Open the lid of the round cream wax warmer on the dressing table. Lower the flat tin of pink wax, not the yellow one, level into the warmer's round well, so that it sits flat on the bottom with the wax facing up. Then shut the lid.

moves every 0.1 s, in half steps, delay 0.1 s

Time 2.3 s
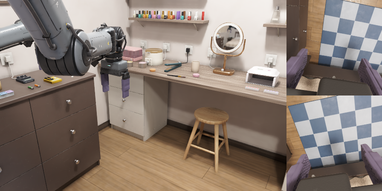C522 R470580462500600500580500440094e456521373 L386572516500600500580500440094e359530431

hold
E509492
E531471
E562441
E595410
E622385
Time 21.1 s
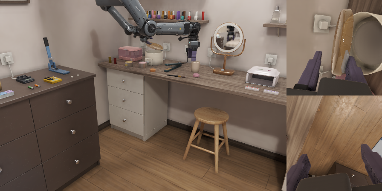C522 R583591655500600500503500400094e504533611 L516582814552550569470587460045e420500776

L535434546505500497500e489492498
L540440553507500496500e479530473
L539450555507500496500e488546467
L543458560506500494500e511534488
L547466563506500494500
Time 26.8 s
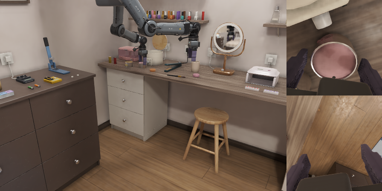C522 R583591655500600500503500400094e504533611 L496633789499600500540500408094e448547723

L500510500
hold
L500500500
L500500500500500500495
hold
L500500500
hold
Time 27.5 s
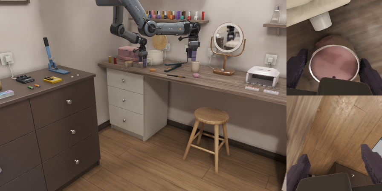C522 R583591655500600500503500400094e504533611 L496635789500600500540500408094e447546724

L500500500500500500495
hold
L500500500500500500495
hold
L500500500500500500495
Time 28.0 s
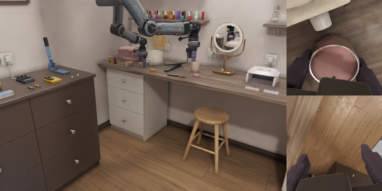C522 R583591655500600500503500400094e504533611 L496635789500600500540500408080e447546724

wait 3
L500500500500500500495
hold
hold
L500488500
L500472500
L503450501500502500500
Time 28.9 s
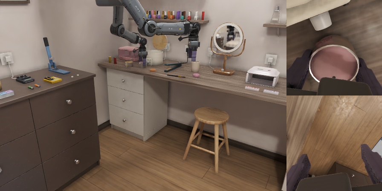C522 R583591655500600500503500400094e504533611 L496634789500600500540500408078e447547724

L502432503502504499500
L503420505500510500500
L504414507500518500500
L511412512500526500500
L513414516498532501500
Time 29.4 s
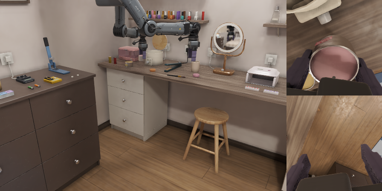C522 R583591655500600500503500400094e504533611 L496616790501600501532500405078e455548716

L516426521498536501500
L519442526500536500500
L525462534501536502500
L532482541501536502500
L535492546500536500500
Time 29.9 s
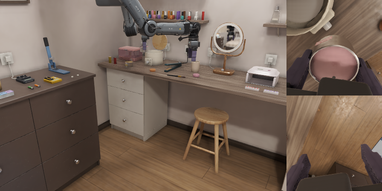C522 R583591655500600500503500400094e504533611 L501598796500600500500500400078e475546718

L535496546499536498500
L537498545500536500500
L537498545500536500500
L535496546502536499500
L538496547502534499500
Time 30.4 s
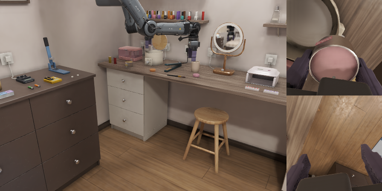C522 R583591655500600500503500400094e504533611 L511597808500600500466499406078e476542735

L537500545500532500500
L534504544499528498500
L533510543499518498500
L530516538502510499500
L521516527
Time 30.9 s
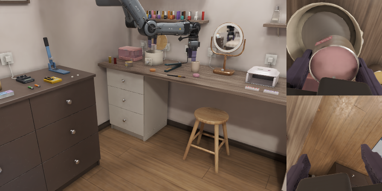C522 R583591655500600500503500400094e504533611 L521599820500600499442499419078e475534754

L512512518
hold
hold
hold
hold
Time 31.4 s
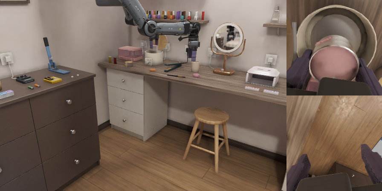C522 R583591655500600500503500400094e504533611 L524601825500600500440500420078e474530760

L501510502
L501526502
L501540502
L503550501
L501550502
